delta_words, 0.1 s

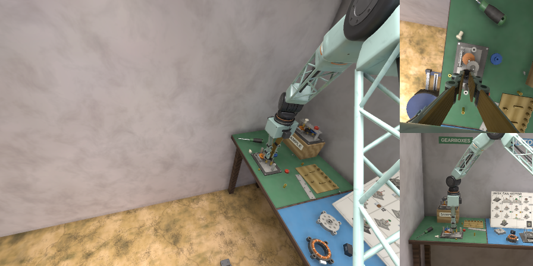R 412 679 634, 0 100 0, 97 0 25, 13. Camera 1598, 0 63 77, 100 0 0

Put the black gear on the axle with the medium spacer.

R down 1 near 1 tipaway 0 close 5
